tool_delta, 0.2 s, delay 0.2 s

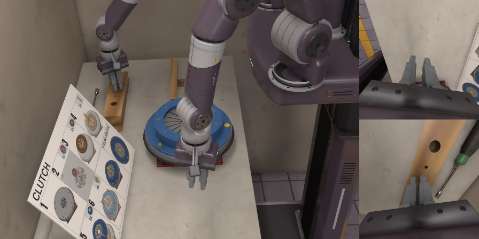R -273 950 1312, 0 100 0, -87 1 -50, 9. L -5 868 777, 0 100 0, -97 0 25, 18. Base. Camera 1023, -4 65 76, 100 6 0

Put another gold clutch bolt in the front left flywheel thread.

R535496458500500500491 L500500500 B500500500
